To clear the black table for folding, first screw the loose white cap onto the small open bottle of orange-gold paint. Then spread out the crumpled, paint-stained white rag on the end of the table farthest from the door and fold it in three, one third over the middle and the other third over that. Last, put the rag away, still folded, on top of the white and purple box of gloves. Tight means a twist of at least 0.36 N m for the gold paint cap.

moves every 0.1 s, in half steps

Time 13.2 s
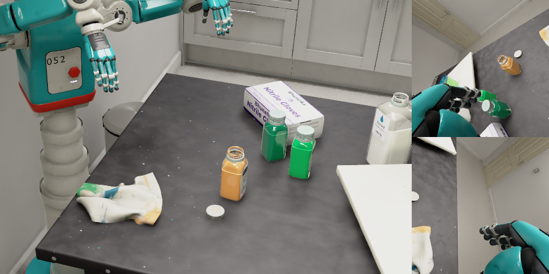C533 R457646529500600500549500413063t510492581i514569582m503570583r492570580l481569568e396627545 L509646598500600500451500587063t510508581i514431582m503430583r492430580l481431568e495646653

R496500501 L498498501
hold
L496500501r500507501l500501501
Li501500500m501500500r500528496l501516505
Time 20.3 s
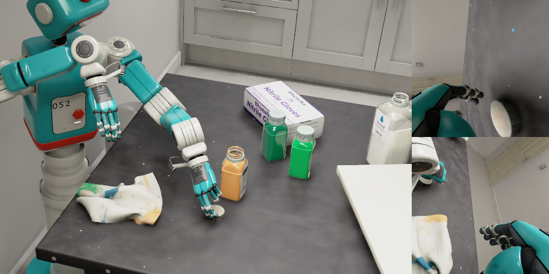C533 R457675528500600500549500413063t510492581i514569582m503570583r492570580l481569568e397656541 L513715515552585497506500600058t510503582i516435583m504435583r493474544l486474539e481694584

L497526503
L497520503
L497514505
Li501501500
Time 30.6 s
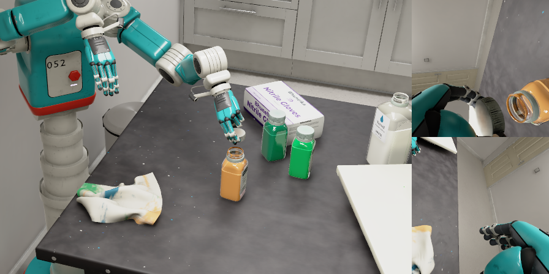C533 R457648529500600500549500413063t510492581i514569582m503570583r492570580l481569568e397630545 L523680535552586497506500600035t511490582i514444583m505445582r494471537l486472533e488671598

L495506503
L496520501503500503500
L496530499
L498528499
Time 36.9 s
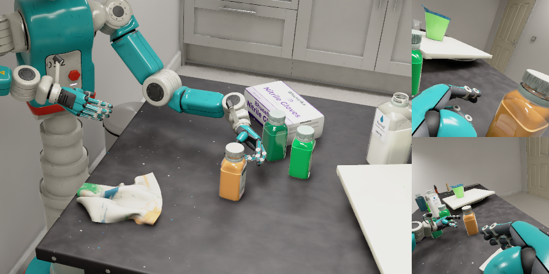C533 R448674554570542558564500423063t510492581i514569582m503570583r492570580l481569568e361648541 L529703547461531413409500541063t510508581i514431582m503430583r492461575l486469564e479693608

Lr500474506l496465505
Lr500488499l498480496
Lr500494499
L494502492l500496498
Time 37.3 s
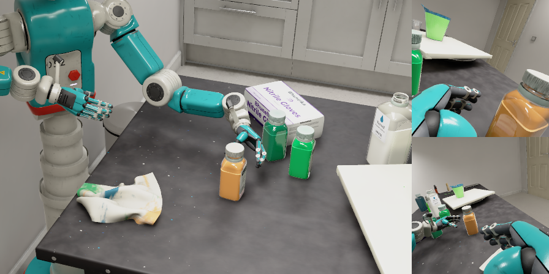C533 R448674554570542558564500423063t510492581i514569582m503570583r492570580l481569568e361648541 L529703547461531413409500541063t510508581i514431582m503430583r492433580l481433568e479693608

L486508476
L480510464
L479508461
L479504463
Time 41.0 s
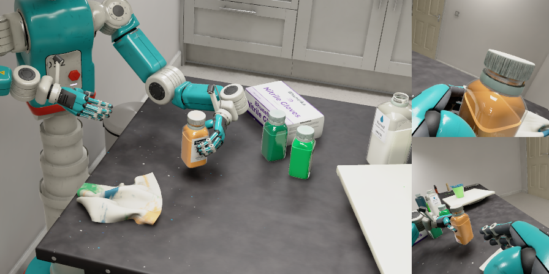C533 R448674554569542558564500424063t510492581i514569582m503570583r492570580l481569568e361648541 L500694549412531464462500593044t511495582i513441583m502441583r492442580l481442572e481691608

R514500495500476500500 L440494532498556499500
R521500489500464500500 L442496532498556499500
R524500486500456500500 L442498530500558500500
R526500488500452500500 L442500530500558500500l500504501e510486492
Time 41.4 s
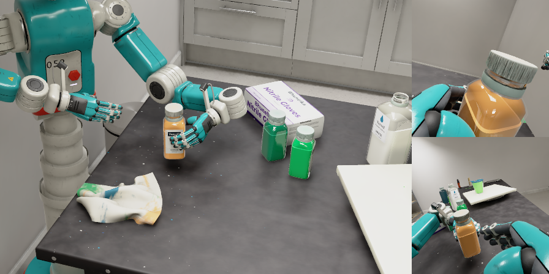C533 R453674552551542575583500444063t510492581i514569582m503570583r492570580l481569568e368643539 L488694556405531502502500600044t509495582i513441583m502441583r492441580l482441572e482689607

R527500493500450500500 L441502530499556502500e509488496
R527502499500450500500 L442506532499556502500e505490495
R528502503500452500500 L441508530500556500500e503490490
R530506510500452500500 L441510530498556499500e506488491
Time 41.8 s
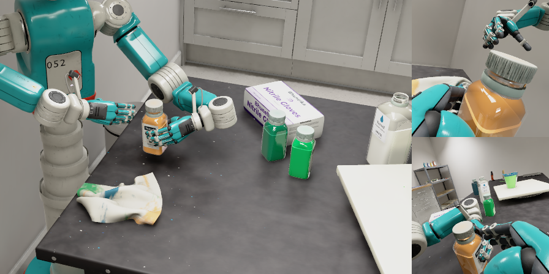C533 R458675551521542588597500476063t510492581i514569582m503570583r492570580l481569568e384641538 L476696563414531540542499591044t509495582i513441583m502441583r492441580l481442572e483688607

R531508516500452500500 L441512530498556499500e508484492
R533510523500452500500 L445514529500552500500e509484490
R533510531500452500500 L452512527500546500500e505486487
R533510533501454498500 L464508520499532502500e502490486
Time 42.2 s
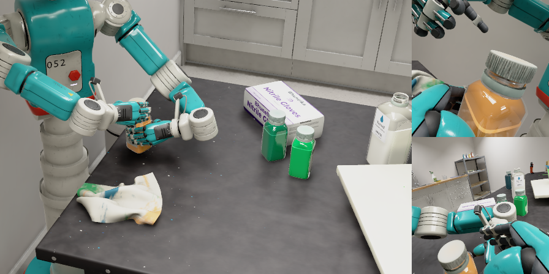C533 R465677556489542590599500512063t510492581i514569582m503570583r492570580l481569568e403647542 L467699569433531568571500570044t509495582i513441583m502441583r492441580l481442572e484686606

R529510532499458498500 L481502510499516502500e501492488
R516506525500470500500 Le499494489
R502502515
hold
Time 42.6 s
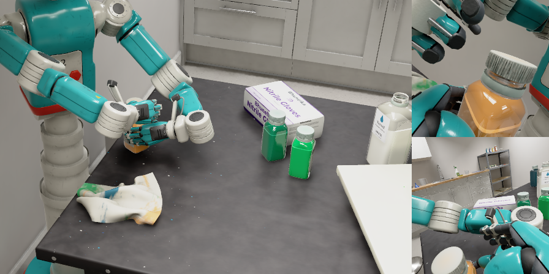C533 R469679560474542587596500529063t510492581i514569582m503570583r492570580l481569568e417655551 L466699570436531570574500567044t509495582i513441583m502441583r492441580l481442572e484685606

hold
hold
hold
R490508516
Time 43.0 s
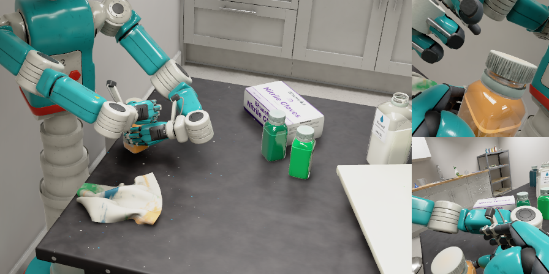C533 R469679560474542587596500529063t510492581i514569582m503570583r492570580l481569568e417655551 L466699570436531570574500568044t509495582i513441583m502441583r492441580l481442572e484685605

R484518529t500501500i500499500r500498500l500498501e475500477
R481518534t500509502i500495501m500497500
R483514535t500504501i500497501m500495500r500496500l500497502
R485510535t500505500i500495500m500495500r500495500 Lt504459485r500508500l500503501
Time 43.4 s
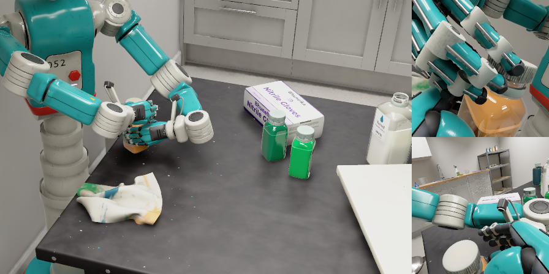C533 R466683566474542587596500528059t510498583i514566583m503566583r492567580l481566569e411654546 L466699569436531570574500568044t509495582i513441583m502441583r492441580l481442572e484685606

R486508531t500501500i500498500m500499500l500497502
R489502520t500514501i500492501m500497500
Rt500501500i500501500m500499500r500499500
Rt500512500i500494500m500496500
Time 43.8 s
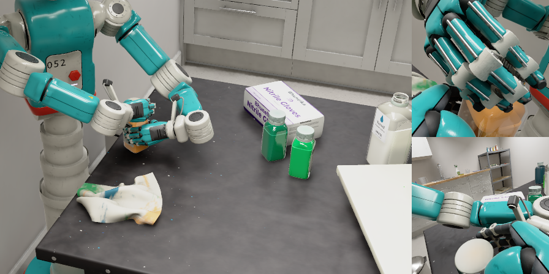C533 R465684569474542587596500528048t510504583i514561584m503564583r492564580l481564570e409652545 L466699570436531570574500568044t510495582i513441583m502441583r491442580l481442572e484685606

Rt500497499i500499499m500495500r500495500l500497501
Rt500499499m500495500l500496501
Rt500494499i500497499m500495500r500495500
Ri500496500m500495500r500495500l500492501
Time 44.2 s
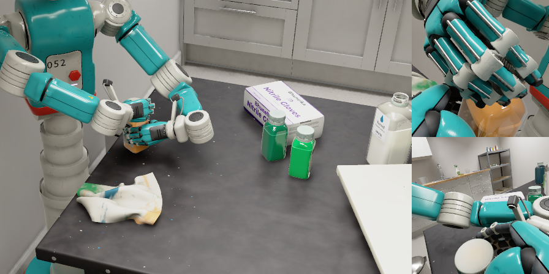C533 R465684569474542587596500528045t510503582i514557583m503558583r492558580l481559571e409652545 L466699570436531570574500568044t510495582i513441583m502441583r491442580l481442572e484685605

Ri500495500m500495500r500495500l500493501
Ri500494500m500495500r500495500l500493500
Ri500495500m500495500r500495500l500495500
Ri500495500m500495500r500495500l500495500
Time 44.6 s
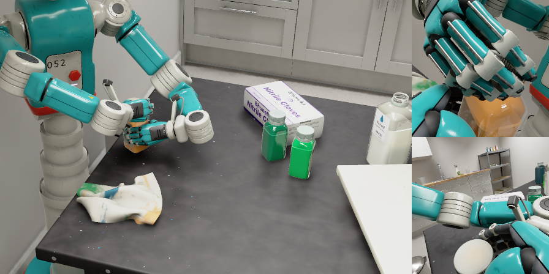C533 R465684569474542587596500528041t510501582i514552583m503553583r492552580l481551572e409653545 L466699569436531570574500568044t511495582i513441583m502441583r491442580l481442572e484685605

Ri500500501m500495500r500495500l500494500
Rt501514500i500494499m500497499r500495500l501498500 Lt501459484m501514497l501501500
Rt502529496i500487497m500494498r500497500
Rt503540487i499480494m500491497r500494499
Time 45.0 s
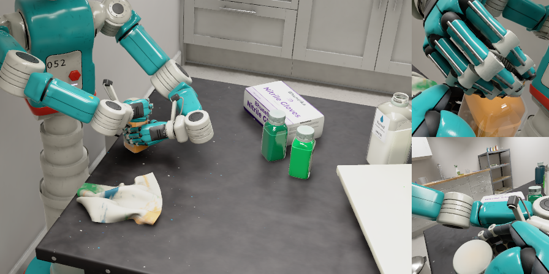C533 R465684569474542587596500529033t510507582i514550583m502550582r492550581l482549572e409653545 L466699570436531570574500568044t510495582i513441583m502441583r491442580l481442572e484685606

Rt503538486i499480493m500489496r500493498l499499500
Rt504538484i499476491m501486496r500492498l499494500
Ri500475491l499493500
Rt503538483r501492498
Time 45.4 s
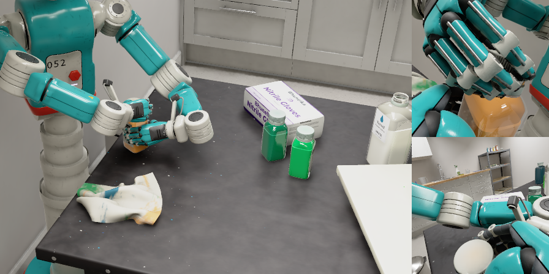C533 R465684569474542587596500529032t511507582i514549583m502549583r491549580l482548572e409653545 L465699570436531570574500568044t510495582i513441583m502441583r491442580l481442572e484685605

Rl499494500
R495500503500502500500 L497496503500498500500
R493500502500510500500 L497496503500492500500
R493498502500522500500 L499496504498484499500e512496518
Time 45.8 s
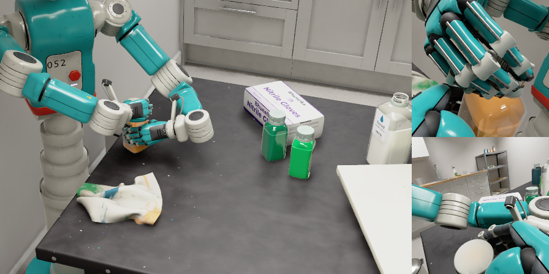C533 R465684570479542588597499524031t510508582i513549583m502548583r492549580l483547572e408652544 L465699569433531568571500570044t509495582i513441583m502441583r491441581l481441572e484686606

R491498502500538500500 L499498504498474499500
R489500501499550502500l497495499 L499498504500464500500
R490500499499554502500 L498496506500460500500
R492500500500556500500 L500496506500460500500
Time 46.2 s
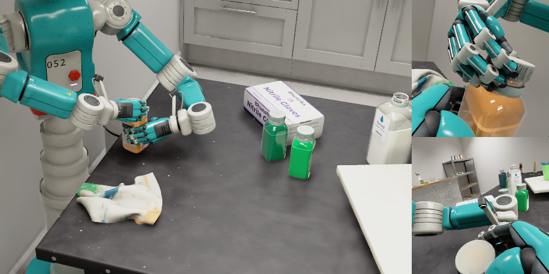C533 R465684570509542590600500490031t510508582i513549583m502549583r492549580l483546572e396650539 L465699570419531550552500585044t509495582i513441583m502441583r491441581l481441572e487687616

R493500502500556500500 L500498506500460500500
R491500502500556500500 L501498504500460500500
R491500502500556500500t504539483l495495500 L501496504498460499500
R491500502502558501500 L499496504498460499500i501525496l499503501
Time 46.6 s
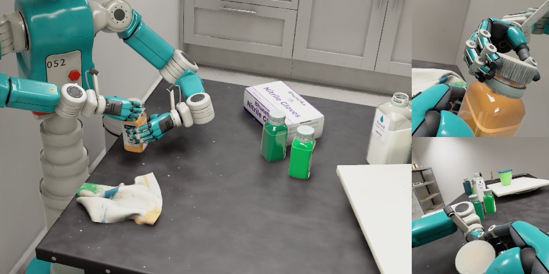C533 R465684570543542580588499452031t510507582i513548583m502548583r492549580l484548572e386653537 L465699570408531526527500596044t509495582i513441583m502441583r491441581l481441572e488689627

R491500502501558502500 L499498504500460500500
R491502504499556502500i500478492l492495500 L499498504500460500500
R493500504500556500500 L501496504498460499500
R495500505502556501500 L501496504498458499500
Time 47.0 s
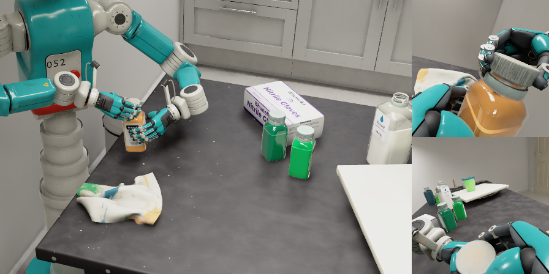C533 R465684570571543556563499422031t510508582i512548583m502548583r492549580l481547572e383664538 L465699570405532499499500600044t508496582i514442583m502442583r491441581l481441572e487689638

R495500505502556501500e530558518 L499498504499460502500
R494500507500556500500 L499498504499460502500
R494500507502558501500e549564533 L499496504498460499500t505458485i499523496m501513498l500502501
R494500507502558499500i501477492l497493499e554570547 L497496503498460499500
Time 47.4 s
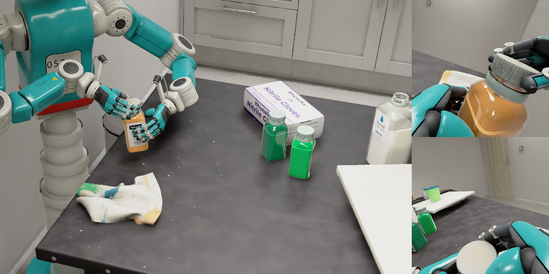C533 R465684570587542525528499404030t509508582i512548583m502548583r492549580l481550572e391676543 L465699570409531472471500596044t507496582i514443583m503442583r492441581l481440572e486687648

R494500507502556499500e555570560 L497498503500460500500
R496500507502556501500e554562564 L497500503500460500500
R496500507502548501500i498480492m502487494l494493500e548546562 L497500503500466500500t508457484i499521496m500512497r500507500l500502500
R497500505502540501500e538534553 L495500503500472500500e517468506
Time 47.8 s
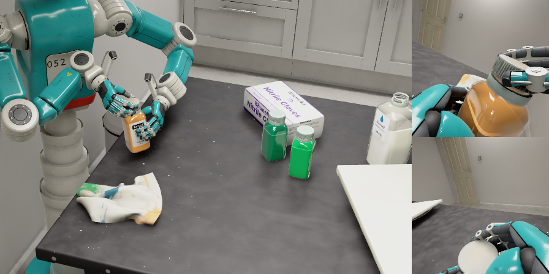C533 R465684570590542493493499400028t509510582i517547583m502549584r492549580l483549572e401688554 L465699570419532450448500585044t506497582i514443583m503442583r492441581l482439571e486681655

R497500505501536498500t505536485i497480492r500492498l493493500e532528550 L494498500499478502500e494502509
R498498506501542498500e528540574 L492496500499474502500t510457484l498501501
R498498508501550498500e524550606 L496498501499464502500
R496500509502546499500i495489496m501486494r500490497l491491499e520540604 L501500502502462501500
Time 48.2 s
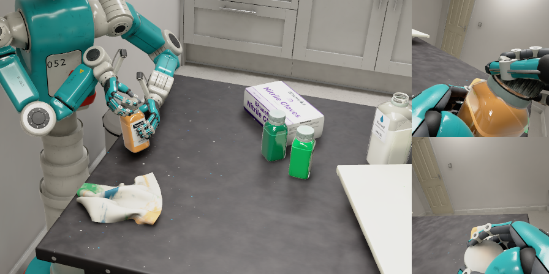C533 R465684569584542466463499407020t511514581i519539581m502548583r492550581l483550572e407696569 L465699570431530434432501573044t504497582i514444583m503442583r492441581l481438571e476689659

R494502507502538501500t505536481i494485493m501484494r500494498l498492499e517520579 L501500502502472501500t512457483
R497500503502524501500l500491499e513506545 L501502498504482501500
R497500503i496482492l500493500 Lt516457483i499520496r499507500l499502501
Rt503533482i496481491m502483494l499495500
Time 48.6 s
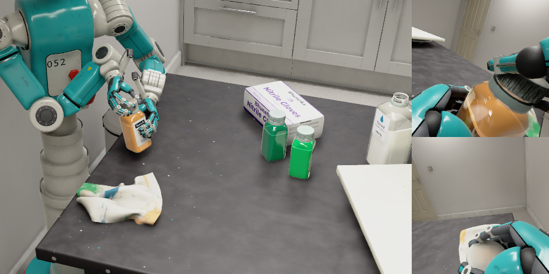C533 R465684569579542455451499413018t512517581i516542582m501548583r492550580l482550572e410699580 L465699570438531428425501566044t503497581i514444583m504442583r492440581l481437571e465695659

Lt517456483m499511498l498502501
hold
R497498503
R502498501
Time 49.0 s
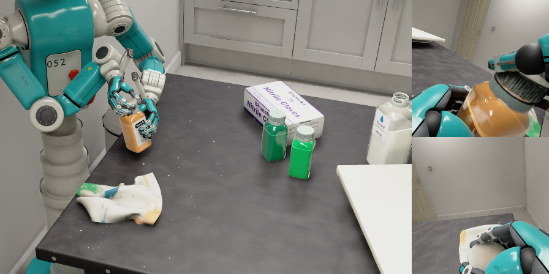C533 R466684569579542455451499413017t511518581i515542582m501548583r492550580l481550572e410698580 L465699570438531428424502565044t505497582i515444583m503442583r492441581l480437571e465695659

R507498498e508492494
R507500496e509490488
R507500496t504531483i498479490l499496500e509492490 L499498498501500502500t514456482m499512498l500503501
R507500496e508492492
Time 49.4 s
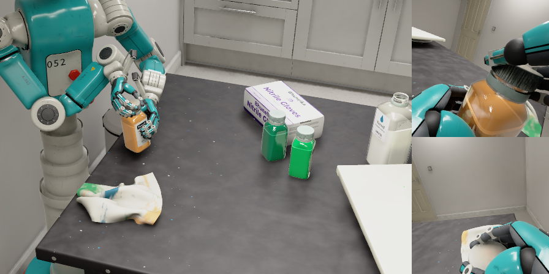C533 R468684567578543455450499413016t511518580i515541582m501547583r491549580l482551572e411697578 L465699570438531428424501565044t510496582i514442583m502442583r491441581l479439572e465696659

R505498497e506494493
Lt511457483i499523496r500507500l502504501
R499500502t504530484i497481491l497495500
hold
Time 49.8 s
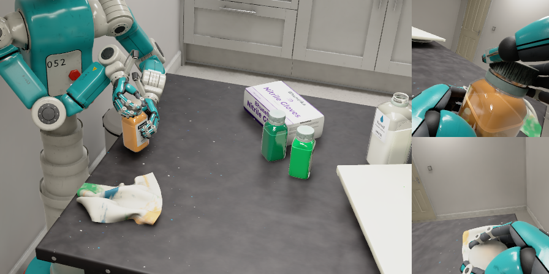C533 R469684567578543455451499413015t511519580i516541582m501546583r491549580l482551572e412696577 L465699570438531428424501565044t513496582i512442583m502442583r490443581l481442572e465696659

Rt503527486i497483492m502486494r500496500l498495500 Lt508457483r501507499l501501500
Rt501513496i498492497m501494498r500498500l500498500
Rt500499500i499501500m500500499r500501500l501500500 Lt506457483i501523496l500501500
Rt500497500i499503500m500502500r500502500l500502500
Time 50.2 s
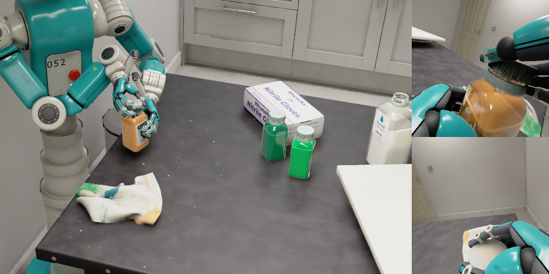C533 R469684567578543455451499413019t511517581i517543583m501548584r491551580l484553571e412696577 L465699570438531428424501565044t513496582i512442583m501442583r491443580l481443572e465696659

Rt500496500i500504500m500503500r500504500l499504500
Rt499488501i500513500m500511499r500510500l498509499 Lt505457483r501507500l499501500
Rt499478501i500524499m500518499r500515501l497517494
Rt499482501i496526497m501520497r501512500l498514495 Lt503458483
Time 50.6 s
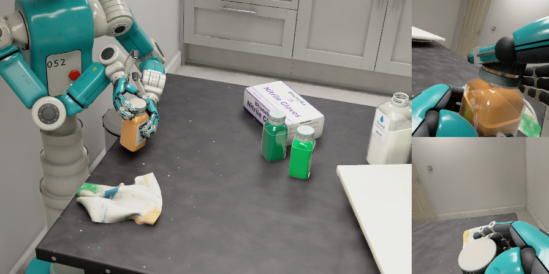C533 R469684567579542455451500413050t510501582i517561583m501562583r491563581l481566569e412696577 L465699569438531428424501565043t518495582i511441583m501442583r491444581l480444572e465696659

Ri496514499m502510499l500505498 Lt498459484i502525496l502502500
Rt500498500i497501500m502501500r500501499l500499501 Lt496460485r502506499
Rt500498500i499496502m501499501r500502500 Lt495460485m502512498
R490494506500492500500t500497499i500499500m500501500r500504500l500501500 L498498501500506500500
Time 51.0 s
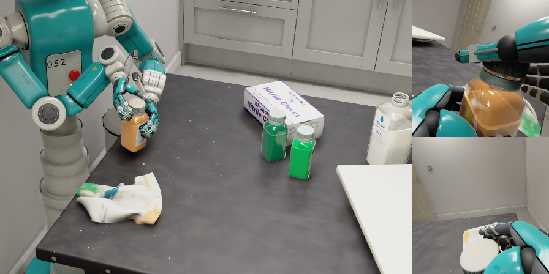C533 R469684567579542456451500413063t510495582i514568583m503568583r492567580l481568568e412696577 L465699569438531428425500566043t514495582i513441583m502442583r492443581l482444572e465696659

R480488511500478500500m500502500e485502478 L498498501500516500500
R476486512502468501500e477500461 L498498499500524500500t498459484r501507499l500503501
R478488507501462502500t500499500e474494450 L498498499500528500500
R479490503501460504500e467494452 L494496498498530499500e599420476
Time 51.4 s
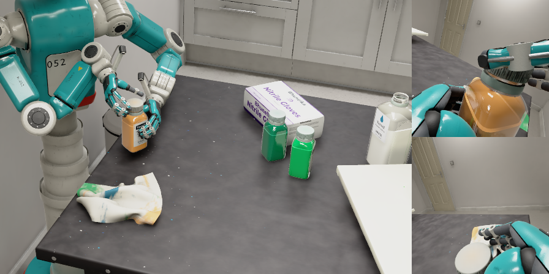C533 R465682570587544476473500404063t510492581i514567583m503570583r492570580l482568568e408696570 L465699569426530441438500578044t511495582i514441583m502442583r492442580l482443572e478688658

R477492500501460504500e459504467 L501500498502526499500e578430471
R480492497501460502500e453510475 L506502500504524499500e530478481
R483494494499458502500 L502498501500528500500l499503501
R486494490499454504500 L496492501498534501500
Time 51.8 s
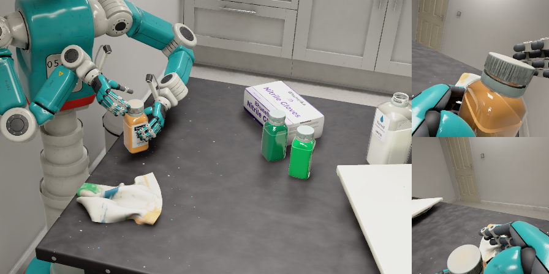C533 R461681569589546503503500400063t510492581i514567583m503570583r492570580l482568568e398697563 L466699569416531457454500589044t510495582i514442583m502442583r492442580l481442572e486682654

R485492486499446504500 L496494499498540499500
R486492482499440504500 L499498498500544500500
R491494479498436506500e427454438 L499498498500546500500
R497496481498434506500 L499496498500546500500
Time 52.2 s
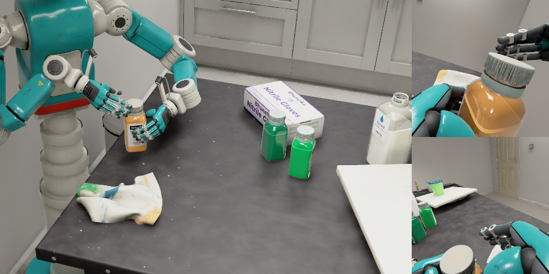C533 R459680566577550539546500411063t510492581i514567583m503570583r492570580l482568568e384692552 L465699569406531485485500599044t510495582i514442583m502442583r492442580l481442572e486687646

R503496482498434506500 L498496499500546500500
R508496484497434503500 L498498499500546500500
R512494485497434503500 L498498499500546500500
R514494485497434503500 L497498497500546500500
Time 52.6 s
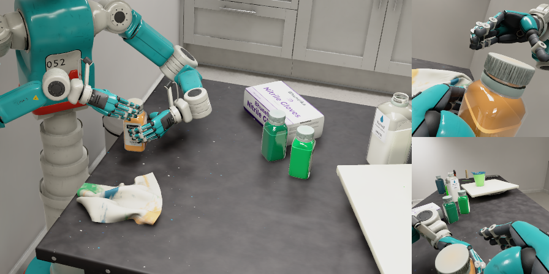C533 R461679563549554569581500442063t510492581i514567583m503570583r492570580l482568568e378679543 L465699570406531517518500598044t510496582i514442583m502442583r492442580l481442572e488689634

R516494488498436501500 L497498497501546498500
R519494492498436501500 L496498499501546498500
R519496497496434501500 L496498499500546500500e504486429
R518496501496432499500 L496498499500546500500
